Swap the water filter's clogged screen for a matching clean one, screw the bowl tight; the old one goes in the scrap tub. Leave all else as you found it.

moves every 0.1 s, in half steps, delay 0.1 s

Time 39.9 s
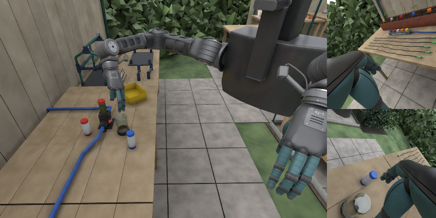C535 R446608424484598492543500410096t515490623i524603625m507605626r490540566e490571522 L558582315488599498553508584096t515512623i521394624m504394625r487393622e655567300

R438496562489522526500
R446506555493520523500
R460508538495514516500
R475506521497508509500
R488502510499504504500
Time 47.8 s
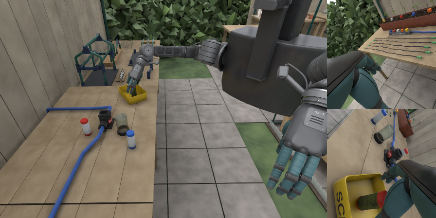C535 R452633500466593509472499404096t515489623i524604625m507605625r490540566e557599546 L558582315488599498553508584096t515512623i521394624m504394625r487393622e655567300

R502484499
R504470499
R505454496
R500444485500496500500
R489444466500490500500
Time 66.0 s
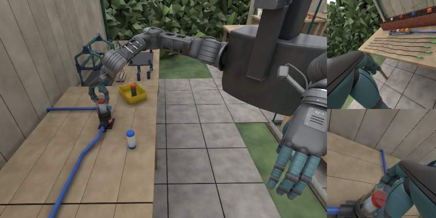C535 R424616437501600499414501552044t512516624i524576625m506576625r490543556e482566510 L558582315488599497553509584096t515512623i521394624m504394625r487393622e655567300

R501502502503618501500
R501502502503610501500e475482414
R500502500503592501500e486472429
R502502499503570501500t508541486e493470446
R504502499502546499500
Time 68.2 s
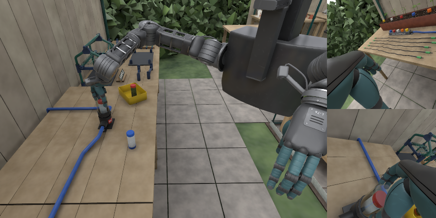C535 R424617437500600500420500561064t515507624i524586626m507586626r490540565e481560506 L558582315488599498553508584096t515512623i521394624m504394625r487393622e655567300

R499500498500386500500r500500501
R501500502500386500500
R501500502499388498500
R501502502497394499500
R498502501497400499500
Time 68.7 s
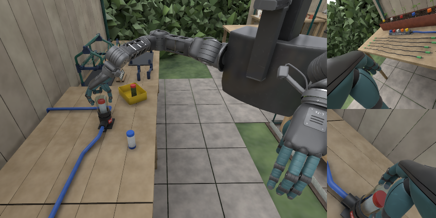C535 R425616437500600501404500474063t515508624i524586626m507586626r490540566e491573523 L558582315488599498553508584096t515512623i521394624m504394625r487393622e655567300

R497500499497406499500
R497500499499410498500
R498500501499412498500
R501502502500410500500
R500500500498408501500
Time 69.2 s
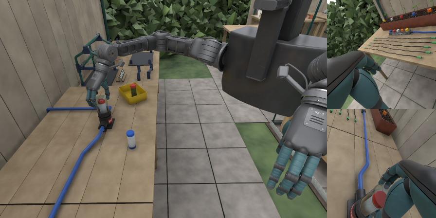C535 R424616437500600500454500411063t515508624i524586626m507586626r490540566e494575526 L558582315488599498553508584096t515512623i521394624m504394625r487393622e655567300

R501500502500402500500
R500498500499398498500
R500500500499392498500e447458418
R500500500500388500500
R500496500500384500500
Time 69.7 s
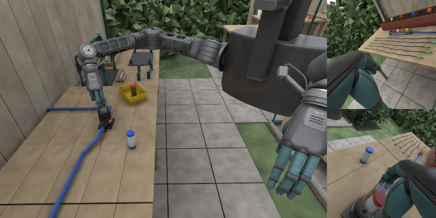C535 R425616437500600500542500409063t515508624i524586626m507586626r490540566e484568513 L558582315488599498553509584096t515512623i521394624m504394625r487393622e655567300

R500500500499384498500
R499500498499394498500e469484396
R500502500502410499500
R501500502503432501500
R501502502502454499500
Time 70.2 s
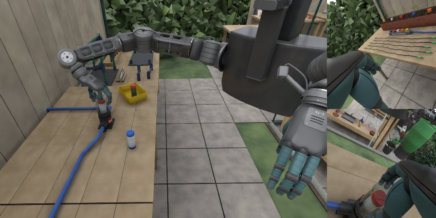C535 R425616437500600499598499483063t515508624i524586626m507586626r490540566e473562485 L558582315488599497553509584096t515512623i521394624m504394625r487393622e655567300

R501500502502474499500
hold
hold
hold
hold
R500500500499502503500t500507500i500493500m500493500
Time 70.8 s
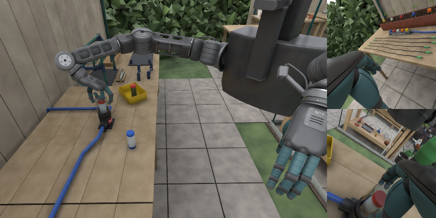C535 R425616437501600500600499494063t515508624i524586626m507586626r490540566e473562482 L558582315488599498553508584096t515512623i521394624m504394625r487393622e655567300

Rt500512500i500489500m500488500
R500500500501502502500t500512500i500489500m500488500
R500500500500504500500t500504500i500499500m500498499
R500500500500512500500t501521496i499492498m499491496r500500498
R500500500500524500500t503538488i498483496m499482493r500500497
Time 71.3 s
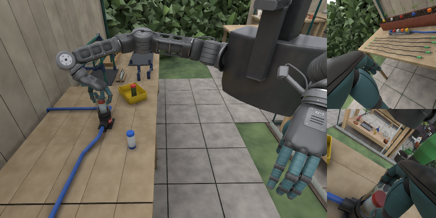C535 R425616437500600500600500491049t515515625i524578626m507579626r490540566e473562483 L558582315488599498553508584096t515512623i521394624m504394625r487393622e655567300

R499500498500544500500t505546482i498477494m499477492
R501500497500568500500t505545483r500500497e513502555
R501500497500590500500t506547481i497474493m499474491r500500497
R501502497499606503500
R501502497499612503500r500500497e545514609
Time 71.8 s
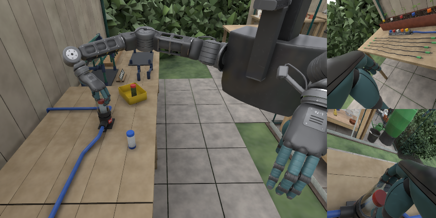C535 R424616437500600501579501439044t516518624i525577625m505577625r490540561e475563494 L558582315488599498553508584096t515512623i521394624m504394625r487393622e655567300

R501502497498614501500t504546481i497475494m501476492
R499502498498612501500t503544483i497477495m501478493r500501497
R499502498498608501500t502541485i497479495m501480494
R501502496498600501500t502539487i497480496m500481495r500501498
R499502496498594501500t502537488i498481496m500482495r500501498
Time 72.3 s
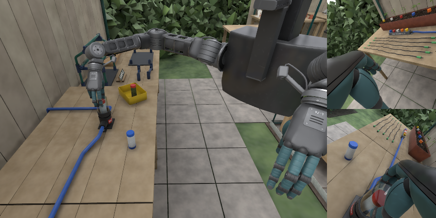C535 R425616437500600501484501401045t515517624i524576625m506576625r490541557e490572522 L558582315488599498553508584096t515512623i521394624m504394625r487393622e655567300

R499502496500592500500i498482496
R499502496500592500500t502536489i498483496m500483495r500501499
R497502499500592500500t503535490i497484497m500484495
R497502499500594500500t504534490r500501500
R497502499501596502500t505535490
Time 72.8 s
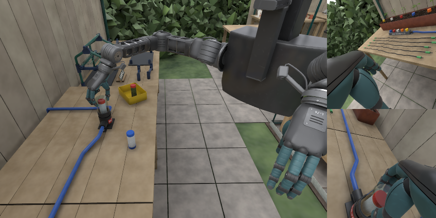C535 R425616437501600500422500438045t514516624i524576625m506577625r490543556e495575527 L558582315488599498553508584096t515512623i521394624m504394625r487393622e655567300

R497502499503600501500t505537489i498482497m500482495
R497500499502608499500t505540487i498480496m500480494
R497500499502614499500t505541486i498479495e446454429 Le501500502
R498502501503616501500i497480495
R499500503504616501500t507539487i497481495m500480494
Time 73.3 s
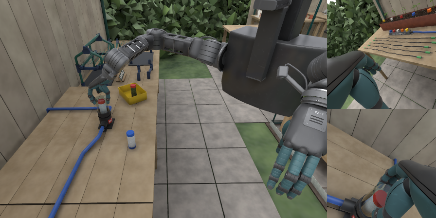C535 R424617437501600499403501526045t513517624i525576625m506577625r490543556e487570518 L558582315488599498553509584096t515512623i521394624m504394625r487393622e655567300

R499500503504616499500t507538488i497482496m500481494
R498500501502618499500e460464401
R498500501502618499500
R500500500504608499500
R500500500504590499500e485484431
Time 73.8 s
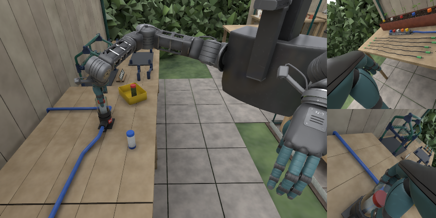C535 R424617437499600499481501598045t514517624i524576625m505577625r490543556e475560491 L558582315488599497553509584096t515512623i521394624m504394625r487393622e655567300

R500500500502566499500e492474448
R500498500502542499500
R500498500501524497500e497490478
hold
hold
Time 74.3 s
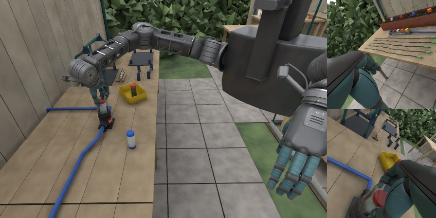C535 R425617437500600499516501599045t515517624i524576625m505577625r490543556e474556483 L558582315488599498553508584096t515512623i521394624m504394625r487393622e655567300

hold
Rt502523495i498489498m501489497
Rt500502500i500499500m500499500
R500500500500494500500t500498500i500502500m500502500
R500500500500486500500t500496500i500504500m500504500
R500500500500466500500t500491500i500508500m500509500r500499502
R498500501500442500500t500490500i500510500m501511500r500499505
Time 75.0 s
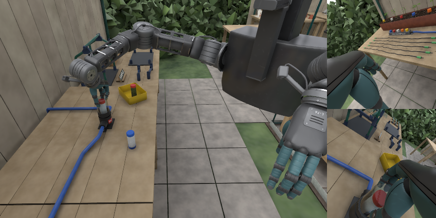C535 R425617437500600499509501600052t515513624i524580626m505580626r490543556e474556484 L558582315488599498553508584096t515512623i521394624m504394625r487393622e655567300

R500500500500416500500t500495500i500505500m501505500r500499505e515496554
R500500500500396500500m501500500r500499505
R500500500499386498500t500502500r500499505
R502502499499384498500i499499500r500499504
R501502497500386500500r500499503
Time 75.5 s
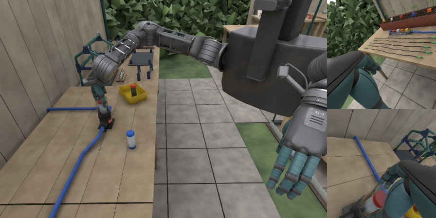C535 R424617437501600499432501573064t515507624i524586626m507586626r490541564e478558499 L558582315488599498553508584096t515512623i521394624m504394625r487393622e655567300

R501502497500386500500i500499500
R500500500500386500500
R500500500499386498500
R500500500499392498500
R498500501497400499500
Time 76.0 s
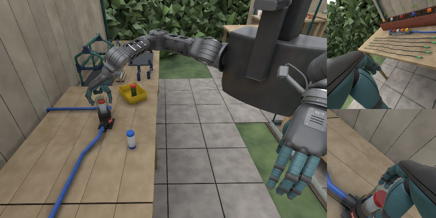C535 R425617437501600501402501479063t515507625i524586626m507586626r490540566e490572522 L558582315488599498553508584096t515512623i521394624m504394625r487393622e655567300

R498500501497406499500
R499500503497408499500
R500500500500410500500
R500500500500410500500
R500502500499408498500
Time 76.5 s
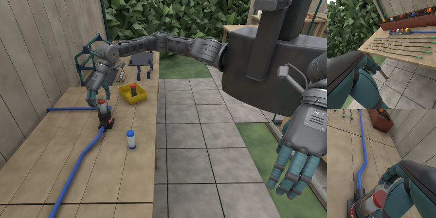C535 R425617437500600501450501413063t515507625i524585626m507586626r490540566e494576526 L558582315488599498553508584096t515512623i521394624m504394625r487393622e655567300

R498500501499404498500
R501500502500400500500
R500498500500394500500
R500500500499388498500
R499498498499384498500
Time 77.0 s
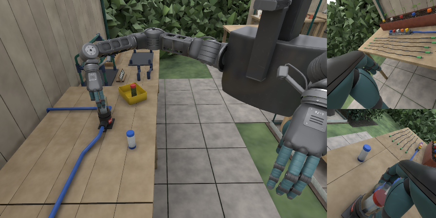C535 R424617437500600501546501411063t515507625i524585626m507586626r490540566e482567509 L558582315488599498553508584096t515512623i521394624m504394625r487393622e655567300

R502500499500384500500e453476391
R502500499500390500500
R501498502502404499500
R501500502502424499500
R501500502502448499500e491494457
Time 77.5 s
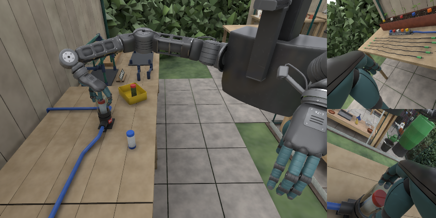C535 R425617437500600499597500475063t515507625i524585626m507586626r490540566e474564489 L558582315488599497553509584096t515512623i521394624m504394625r487393622e655567300

R501500502502470499500
hold
hold
Rt500503500i500497500m500496500
Rt500511500i500489500m500488500
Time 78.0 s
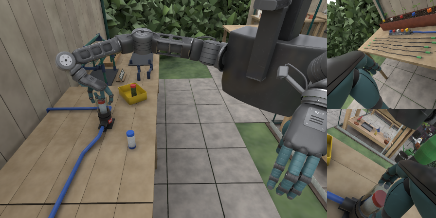C535 R425617437500600500600500493063t515508625i524585626m507586626r490540566e473563483 L558582315488599498553508584096t515512623i521394624m504394625r487393622e655567300

Rt500511500i500489500m500488500
R500500500500502500500t500511500i500490500m500494500
R500500500500512500500t500499500i500499500m500498499
R497502499500524500500t501518497i499491498m499490497r500500499
R497502499501544502500t503536490i498482496m499481494r500500497
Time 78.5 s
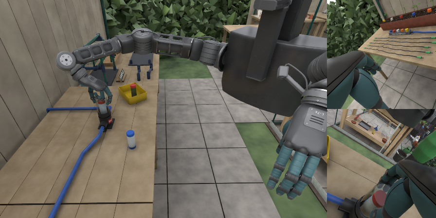C535 R425617437500600500599500488048t515514625i525577626m507578626r490540566e473563484 L558582315488599498553508584096t515512623i521394624m504394625r487393622e655567300

R500502500501568502500t505548482i497475493m499475491e511500555
R500500500501590502500r500500497
R500502500500606500500t505548480i496473492m499473490r500500497
R499502498498614501500
R499502498499614503500t504546482i497474493m499474491r500500497
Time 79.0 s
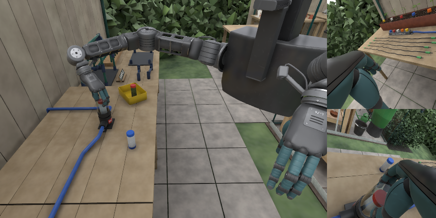C535 R425617437500600501566501424044t516517625i524576625m506576625r490540561e477565500 L558582315488599498553508584096t515512623i521394624m504394625r487393622e655567300

R499502498499610503500t503542485i497476494m499476492r500501497
R499502498498606501500t502537488i498479495m499479493
R499502498500602500500t501532491i497483496m500483495r500501498
R497502499500596500500t501527493i498486497m500486496r500501498
R497502499500592500500t501525495i498488498m500487497
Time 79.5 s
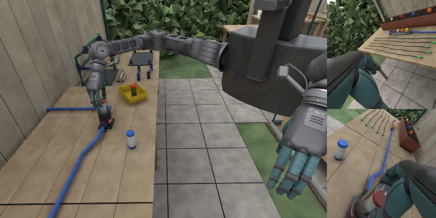C535 R424617437500600501468501405045t515515624i524575625m506575625r490542557e492574524 L558582315488599498553508584096t515512623i521394624m504394625r487393622e655567300

R500502500500590500500t501527494r500501499
R500502500501590502500t502534491i498484497m500483495
R500502500501592502500t504541487i498480495m500479493
R498500501500594500500t505547482i497477493m499476491
R498500501500598500500t506548482i497476493
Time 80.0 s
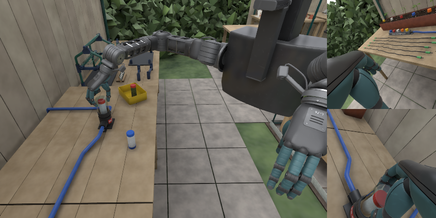C535 R424617437500600500413500450044t514516624i525574625m507576626r490543556e495575527 L558582315488599498553508584096t515512623i521394624m504394625r487393622e655567300

R498500501500606500500t506547482e457474451
R498500501500614500500t506545484i497477494
R498500501502616499500t505542486i497479495m500478493e444452417 Le503498501
R501500502502616499500t504538488i498481495m501480493
R501500502502618499500t504534491i499483496m501482494
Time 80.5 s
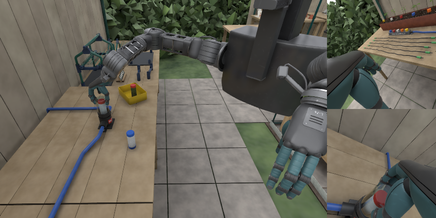C535 R424617437500600499409501542044t514516624i523574625m505576626r490543556e484568514 L558582315488599498553508584096t515512623i521394624m504394625r487393622e655566300

R500500500502618499500t503531492i498485497m500484495e458468400
R500500500502616499500t504529493i498486497
R502500499502610499500t504528494i498487497m500485496e476482417
R502500499501592497500t504531493i498485497m500484496e485478431
R500498500501570497500t504536490i498482496m500481494e491474446
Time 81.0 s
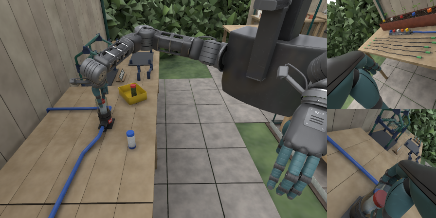C535 R424618437499600499487501599045t514515624i524575625m506576626r490543556e475561491 L558582315488599498553509584096t515512623i521394624m504394625r487393622e655566300

R499498498500546500500t505541487i497480495m499479493
R499498498500526500500t505542486i497479494m499478492e498490480
hold
Rm500478492
hold
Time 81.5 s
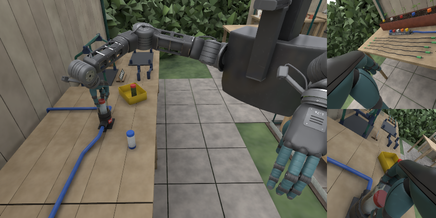C535 R424618437500600500516500599044t515516624i524575626m506576626r490543556e474557483 L558582315488599498553508584096t515512623i521394624m504394625r487393622e655566300

Rt505540487i498479495
Rt503525494i499487497m500487496
Rt500504500i500498500m500498500
R499498498500498500500t500498500i500502500m500502500
R499500498500492500500t500496500i499504500m500503500
R500500500500480500500t500493500i499507500m500507500r500499502
R500500500500460500500t500491499i499511499m500511499r500499505
R500500500500434500500t500495500i500507500m500507499r500499505e510492539
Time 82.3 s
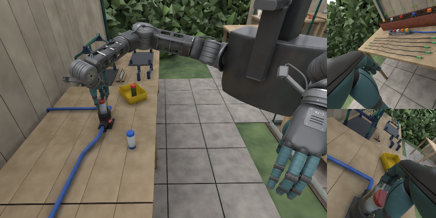C535 R424617437500600499510501600053t515512624i524580626m506580626r490542556e474557484 L558582315488599498553508584096t515512623i521394624m504394625r487393622e655566300

R500502500500408500500t500499500i500503500m501502499r500499506
R500502500499392498500i500499500r500499505
R502502499499386498500r500499504
R502500499500386500500t500501500m500499500
R500500500500386500500
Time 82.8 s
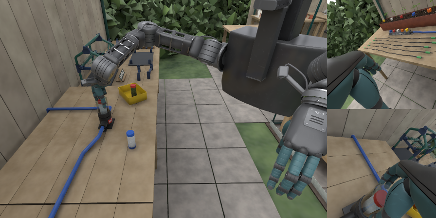C535 R424617437501600499427501568064t515507624i523586625m506586625r490540565e481561506 L558582315488599498553508584096t515512623i521394624m504394625r487393622e655566300

R500500500500384500500
R500500500499384498500
R500500500499388498500
R500502500497396499500
R500502500497402499500
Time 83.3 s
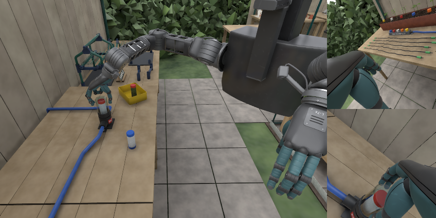C535 R424617437501600501402501482063t515508624i523586625m506586625r490540566e491572523 L558582315488599498553508584096t515512623i521394624m504394625r487393622e655566300

R498500501497406499500
R498500501499410498500
R498500501500410500500
R500502500500408500500
R500500500498408501500
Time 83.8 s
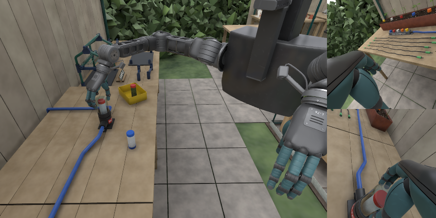C535 R424618437500600501455501411063t515508624i523586625m506586625r490540566e493574525 L558582315488599498553508584096t515512623i521394624m504394625r487393622e655566300

R501498502499404498500
R501498502500398500500
R500498500500392500500
R500500500499388498500
R499500498499384498500e446474389
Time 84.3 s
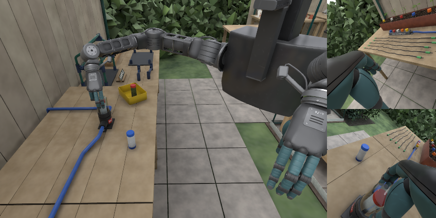C535 R424617437500600501542501409063t515508624i523586625m506586625r490540566e481567508 L558582315488599498553508584096t515512623i521394624m504394625r487393622e655566300

R499500498500384500500
R502500499502394499500
R503500501502410499500e478488419
R501502502502432499500
R499500503503454501500
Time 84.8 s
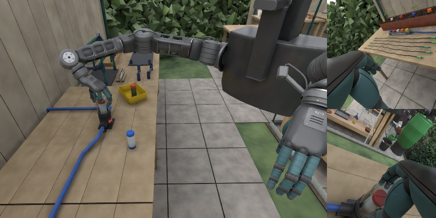C535 R425617437500600499596500472063t515508624i523586625m506586625r490540566e473564488 L558582315488599497553509584096t515512623i521394624m504394625r487393622e655566300

R499502503502474499500e497494478
hold
hold
hold
hold
Rt500501500i500499500m500499500
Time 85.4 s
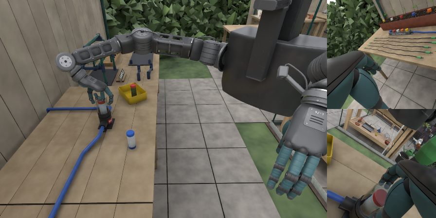C535 R425617437500600500600500494063t515508624i523586625m506586625r490540566e473562482 L558582315488599498553508584096t515512623i521394624m504394625r487393622e655566300

R500500500501502502500t500512500i500488500m500488500
hold
R502500499500502500500t500512500i500488500m500488500
R502500499500504500500t501506499i500497499m500497499
R500500500500512500500t502526495i499489498m500489497r500500498
R500500500500524500500t504543486i498481495m499481493r500500497
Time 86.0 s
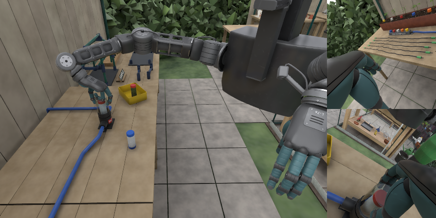C535 R425617437500600500600501492047t515514625i524576626m506577626r490540566e473562483 L558582315488599498553508584096t515512623i521394624m504394625r487393622e655566300

R500500500500544500500t505548482i498477494m499478492
R500500500498568501500t506549480i497474493m499475491r500500497
R501500497499590503500r500500497e524502583
R501500497501606502500i497474493
R501502497500614500500r500500497
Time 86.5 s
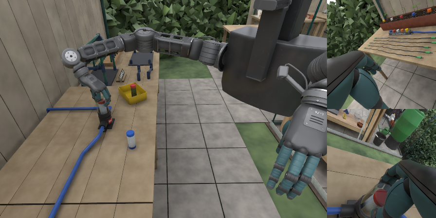C535 R425617437499600501585501447044t515517624i524576625m506577625r490540561e476563495 L558582315488599498553508584096t515512623i521394624m504394625r487393622e655566300

R499502498498616501500
R499502498498612501500r500501497
R499502498498608501500
R499502496500602500500
R499502496500596500500r500501499
